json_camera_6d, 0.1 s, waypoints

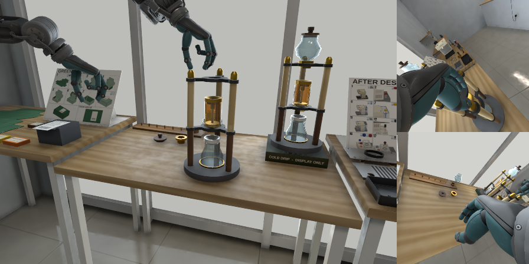R -356 -114 808, 0 95 32, 85 -17 51, 33, tips 15 23 124, 23 71 126, 6 71 126, -10 40 66. L -1 -204 746, 2 95 31, -95 -8 30, 33, tips 16 -23 125, 24 -71 125, 6 -71 126, -10 -40 66. Base. Camera 1146, 1 -95 -32
{"right": {"position": [-0.356, -0.114, 0.808], "rotation": [-0.532, -0.269, 0.803, 0.847, -0.167, 0.505], "gripper": 0.033, "thumb": [0.015, 0.023, 0.124], "index": [0.023, 0.071, 0.126], "middle": [0.006, 0.071, 0.126], "ring": [-0.010, 0.040, 0.066]}, "left": {"position": [-0.001, -0.204, 0.746], "rotation": [-0.307, 0.303, -0.902, -0.952, -0.078, 0.297], "gripper": 0.033, "thumb": [0.016, -0.023, 0.125], "index": [0.024, -0.071, 0.125], "middle": [0.006, -0.071, 0.126], "ring": [-0.010, -0.040, 0.066]}, "base": [0.000, 0.000, 0.000]}

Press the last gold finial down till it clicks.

{"right": {"position": [-0.357, -0.114, 0.809], "rotation": [-0.535, -0.268, 0.801, 0.845, -0.168, 0.508], "gripper": 0.033, "thumb": [0.015, 0.022, 0.125], "index": [0.023, 0.071, 0.126], "middle": [0.006, 0.071, 0.126], "ring": [-0.010, 0.041, 0.065]}, "left": {"position": [-0.004, -0.188, 0.757], "rotation": [-0.305, 0.310, -0.900, -0.952, -0.078, 0.296], "gripper": 0.033, "thumb": [0.015, -0.023, 0.125], "index": [0.024, -0.072, 0.125], "middle": [0.006, -0.072, 0.125], "ring": [-0.010, -0.040, 0.066]}, "base": [0.000, 0.000, 0.001]}
